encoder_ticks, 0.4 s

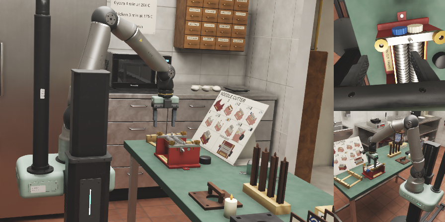R joints 53 11 -22 119 4 49 108, 157 -394 1001, -2 -2 -100, -9 -100 2, 70. Torso joints 510. Camera -1562 329 1407, 90 -38 -18, -38 -92 7
2652,2178,1800,3405,2092,2608,3279,70,510

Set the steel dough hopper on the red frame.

2777,2213,1856,3355,2014,2580,2809,72,509
